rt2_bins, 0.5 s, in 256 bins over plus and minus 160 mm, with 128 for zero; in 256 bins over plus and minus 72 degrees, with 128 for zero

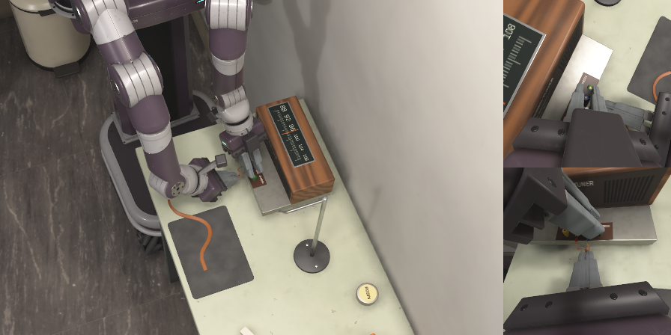R 442 7 22, -10 72 -68, 99 13 -1, 1. L 452 61 51, 47 9 -88, 21 -98 1, 15. Camera 1291 -375 1782, -43 22 -88, 41 91 3

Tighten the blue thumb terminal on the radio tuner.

0 128 128 128 128 128 128 255 127 129 128 127 128 166 254
